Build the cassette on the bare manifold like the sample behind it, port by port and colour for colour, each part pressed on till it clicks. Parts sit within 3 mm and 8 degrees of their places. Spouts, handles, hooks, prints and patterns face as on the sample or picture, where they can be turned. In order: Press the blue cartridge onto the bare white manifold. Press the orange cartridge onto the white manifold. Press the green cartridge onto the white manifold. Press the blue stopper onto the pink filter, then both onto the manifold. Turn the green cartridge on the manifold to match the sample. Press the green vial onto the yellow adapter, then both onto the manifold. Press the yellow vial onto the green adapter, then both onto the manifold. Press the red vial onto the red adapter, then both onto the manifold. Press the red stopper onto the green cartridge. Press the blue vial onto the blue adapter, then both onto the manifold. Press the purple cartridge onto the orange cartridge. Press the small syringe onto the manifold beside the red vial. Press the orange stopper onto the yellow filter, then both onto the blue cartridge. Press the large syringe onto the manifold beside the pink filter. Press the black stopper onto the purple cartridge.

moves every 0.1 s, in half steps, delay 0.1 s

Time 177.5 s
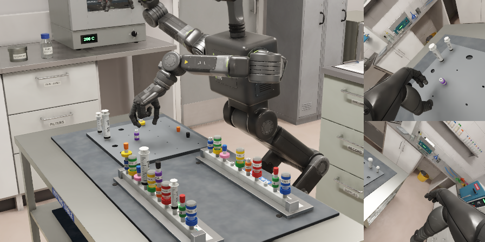C519 R431564804500600500413500450096t515488623i521606624m504606625r487607622l472604602e467579857 L462644663500600500596500527040t515481624i524426625m506426625r490459566l479461559e556592633

L463516546501504502500
L481516528
L493510513
L499504503
hold
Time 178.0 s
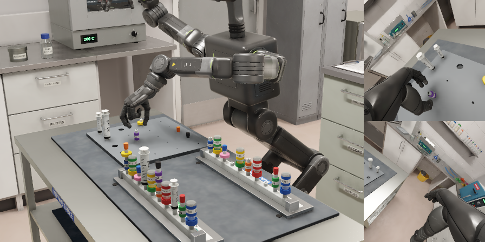C519 R432564804500600500413500450096t515488623i521606624m504606625r487607622l472604602e467579857 L456647670500600500597500526040t515481624i524426625m506426625r490459566l479461559e548593636

L502498499500502500500
hold
hold
L504498498
hold
L505498497
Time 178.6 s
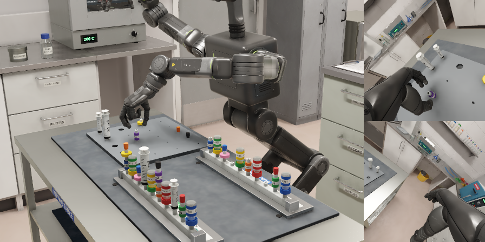C519 R432564804500600500413500450096t515488623i521606624m504606625r487607622l472604602e467579857 L456648670500600500597500525040t515481624i524426625m506426625r490459566l479461559e548593636

L507500496
hold
hold
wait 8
L500510500t500495500i500505500m500504500
L497522499
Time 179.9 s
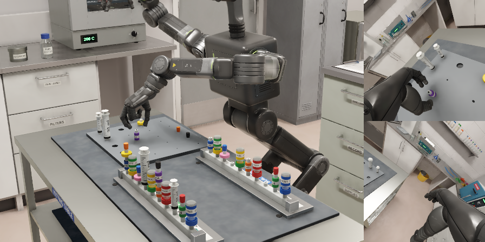C519 R431564804500600500413500450096t515488623i521606624m504606625r487607622l472604602e467579857 L456648669500600500597500525040t515481624i524426625m506426625r490459566l479461559e549593635

L499534498t500495500i500505500m500504500
L499538498t500496500i500505500m500504500e494510501
L502530499t500496500i500505500m500504500e497510499
L502514499t500496500i500505500m500504500e498504501
L504506500t500496500i500505500m500504500
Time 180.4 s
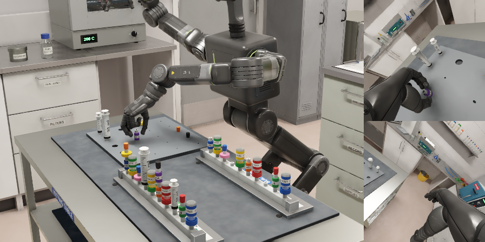C519 R432564804500600500413500450096t515488623i521606624m504606625r487607622l472604602e467579858 L455656669500600500597500525025t515474624i524435625m506433625r490459566l479461559e547597635

Lt500495500i500505500m500504500
Lt500496500i500506500m500504500
Lt500496500i500506500m500504500
Lt499495500i500506500m500504500
L502496499t499500500i500501500m500504501
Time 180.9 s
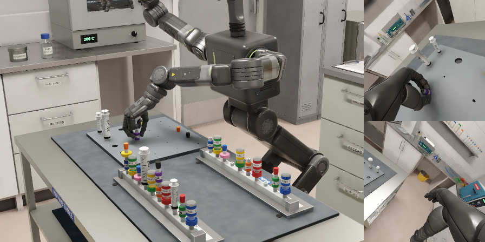C519 R431564804500600500413500450096t515488623i521606624m504606625r487607622l472604602e468579858 L455657669500600500597500525013t515468625i524442626m506439625r490459566l479461559e547596635

Lt500498499i499502499m499500500
L502492499t501488497i498507498m500504498r500500499
L503480501t503477492i498512496m500508495r500500497l500500497
L512468492t503472489i497515494m499512494
L527462475m499512494r500500497
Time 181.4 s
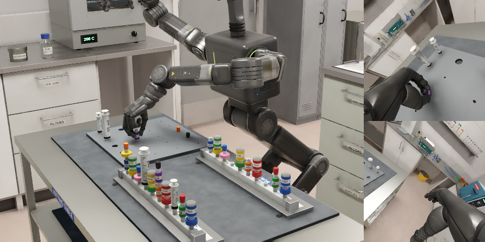C519 R431564804500600500413500450096t515488623i521606624m504606625r487607622l472604602e468579858 L455654669500600500597500525009t515466624i525444626m507441625r490459564l479461558e548595635

L546462454t503473489i496515494m499513494r500500497l501499498
L564460436501498502500l501499498
L576462425r500500497l501499498
Re502500499 L581464421l500500498e603502481
Re495504494 L581468421500500500500r500499497l500500498e604506487
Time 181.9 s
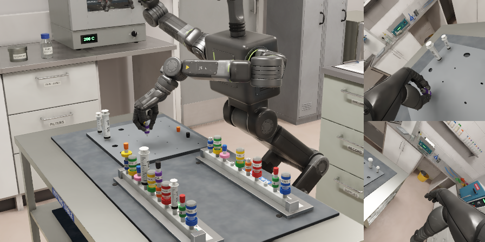C519 R432564804500600500413500450096t515488623i521606624m504606625r487607622l472604602e468579858 L469645655499600500597501526007t515466624i525445626m506441625r490459560l479460554e570595630

L582470422e602514493
L581470421r500499498l500499498e598518499
L581472421501500502500e592520505
L582474420r500499498
L582472418
